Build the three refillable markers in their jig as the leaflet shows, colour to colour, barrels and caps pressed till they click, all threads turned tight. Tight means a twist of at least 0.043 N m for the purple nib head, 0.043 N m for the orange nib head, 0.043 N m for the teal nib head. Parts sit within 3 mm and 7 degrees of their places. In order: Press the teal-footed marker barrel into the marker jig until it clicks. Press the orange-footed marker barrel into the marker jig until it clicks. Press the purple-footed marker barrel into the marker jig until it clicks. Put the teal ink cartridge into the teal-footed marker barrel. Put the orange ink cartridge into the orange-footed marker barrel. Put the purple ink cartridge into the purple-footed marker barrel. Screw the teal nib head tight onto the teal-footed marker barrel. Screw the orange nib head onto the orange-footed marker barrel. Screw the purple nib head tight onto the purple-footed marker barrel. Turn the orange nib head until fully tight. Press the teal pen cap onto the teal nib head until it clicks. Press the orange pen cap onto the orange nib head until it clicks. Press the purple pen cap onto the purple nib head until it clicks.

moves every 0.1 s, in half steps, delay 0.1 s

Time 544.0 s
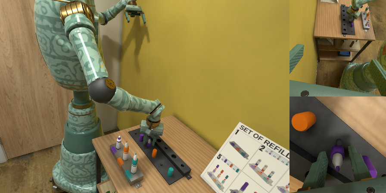C527 R528652410499600497400499504036e476561377 L493516562534564431409503458110e419523620

hold
R500500500500500500484
hold
hold
hold
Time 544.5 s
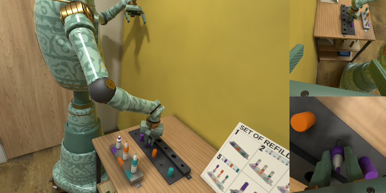C527 R528652410499600497400499504023e476561377 L493516562534564431409503458110e419523620

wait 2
R497478497500480497500
R493456496500458497500
R482446493499436499500
R473446490500420500500
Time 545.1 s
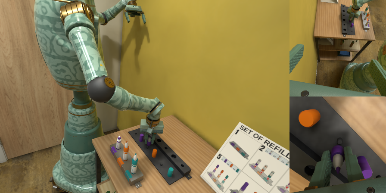C527 R527646410501600497401500484023e475556372 L493516562534564431409503458110e419523620

R466448489500412500500
R463450486499410499500
R460452486499410499500
R458454486500410500500
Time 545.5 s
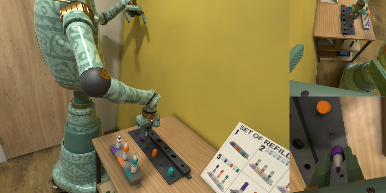C527 R520635407502600497430500428023e472546363 L493516562534564431409503458110e419523620

R456458484500410500500
R455462483499410499500
R452466483499410499500
R448468482500410500500
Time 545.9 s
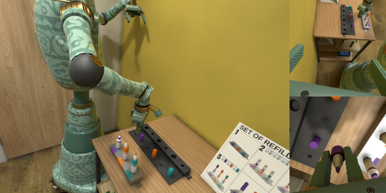C527 R512627404503600499481499402023e469537357 L493516562534564431409503458110e419523620

R445476479500410500500
R445484479500410500500
R443498480499410499500
R445510479499412499500
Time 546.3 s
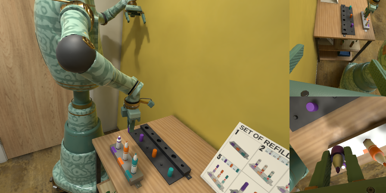C527 R500622400503600501552499414023e464522352 L493516562534564431409503458110e419523620

R455518483500424500500
R466520489500442500500
R482514493500466500500
hold
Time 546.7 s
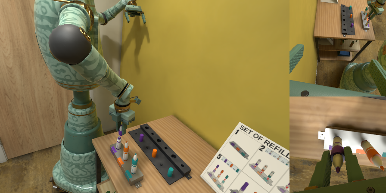C527 R491625397502600502586499450023e463520351 L493516562534564431409503458110e419523620

hold
hold
R500504500497498503500
R500510500493496504500
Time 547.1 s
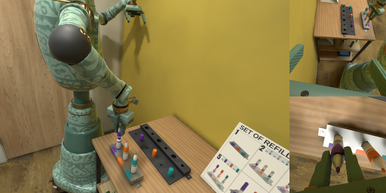C527 R490626396501600502588500452023e463521351 L493516562534564431409503458110e419523620

R500516500
R500518500
R499516499499500501500
R500512500499502501500
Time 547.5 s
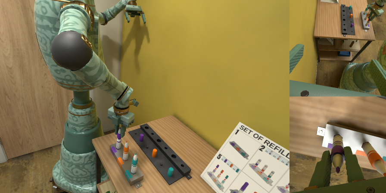C527 R490629396499600499589500454023e464525352 L493516562534564431409503458110e419523620

R500508500500516500500
R500504500500532500500
R500504500500540500500
R500504500500540500500
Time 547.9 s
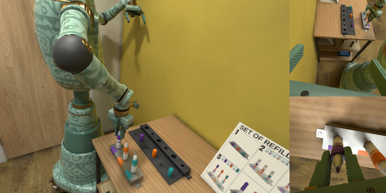C527 R490631396499600498581500441023e464526352 L493516562534564431409503458110e419523620

R500504500500540500500
R500502500500544500500
R500502500500568500500
R500502500500594500500
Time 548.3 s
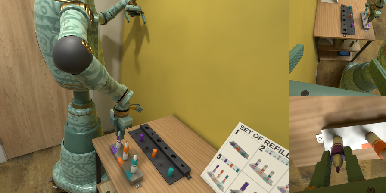C527 R490631396499600498557499418023e464527352 L493516562534564431409503458110e419523620

R499502499500608500500
R499502499500612500500
R499502499500612500500
R499502499500612500500
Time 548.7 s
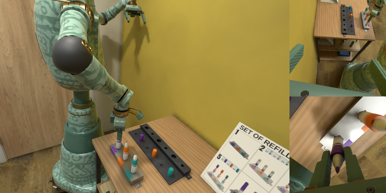C527 R490631396499600498484498401023e463527352 L493516562534564431409503458110e419523620

R497502500500612500500
R497502500500612500500
R499502501501612501500
R499502501501612501500
